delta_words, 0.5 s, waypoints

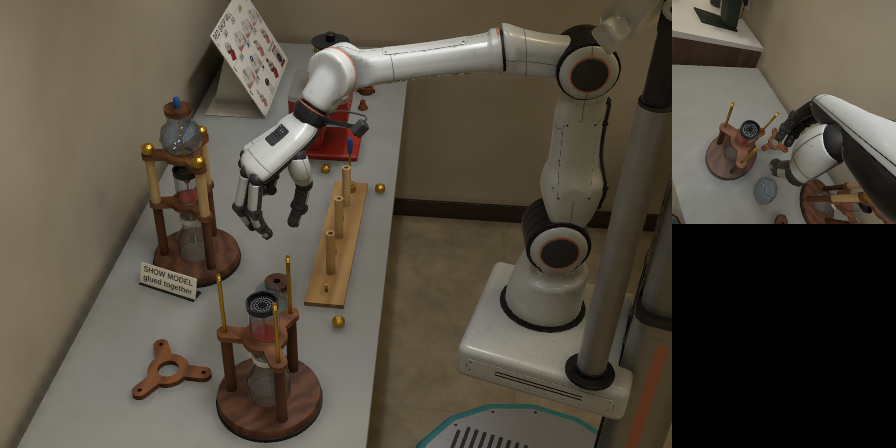R -110 877 1206, 0 100 -4, -90 -1 -45, 35, tips 22 37 176, 34 94 178, 9 94 178, -14 57 94, -30 55 85. Base. Camera 1244, 0 59 81, 100 1 0

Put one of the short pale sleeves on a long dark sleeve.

R right 45 down 42 away 187 tipaway 1 tipright 1 close 1t500501501i500500500m500500500r500500500l501500500 B500500500
